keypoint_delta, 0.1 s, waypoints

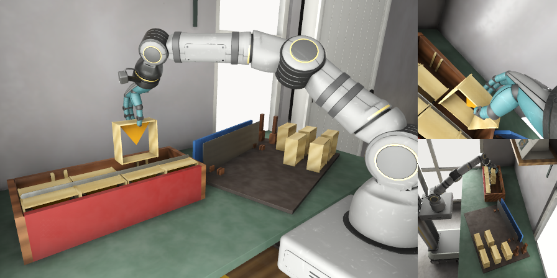R -195 178 725, 0 100 1, -62 -1 78, 38, tips 13 14 104, 20 65 105, 6 65 105. Base. Camera 428, 1 30 95, 100 -2 0

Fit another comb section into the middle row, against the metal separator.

R500520500492500511508500489t501507499i500496500m500497499 B500500500
